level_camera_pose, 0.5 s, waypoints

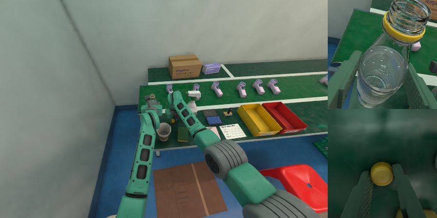R 68 695 456, 0 100 0, 95 0 31, 31. L -67 520 478, -2 47 88, 100 0 2, 61. Base. Head -26 50. Camera 697, 0 77 64, 100 0 0
R517674364500600500595500531031 L483630370498547588600500502061 B500500500 E500500

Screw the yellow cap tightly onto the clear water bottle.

R517673364500600500595500531001 L483630370498547588600500502055
